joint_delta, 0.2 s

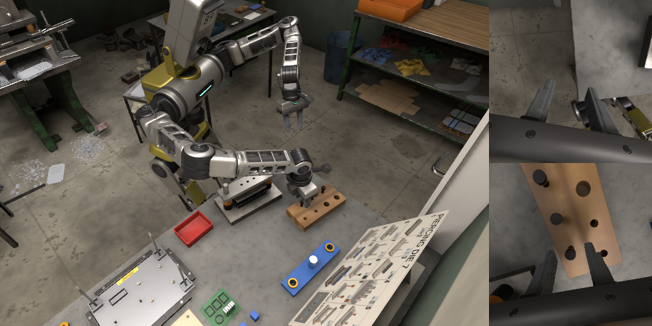R joints 100 27 -111 71 -73 68 -15, 567 -137 71, 10 14 -98, 83 -56 0, 39. L joints 113 43 -106 116 -84 71 38, 423 117 143, 21 -14 -97, -57 -82 -1, 43. Torso joints 386. Base. Camera 721 -782 935, -35 59 -73, 88 47 -3

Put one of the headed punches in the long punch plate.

R495500499499497495500500 B500500500
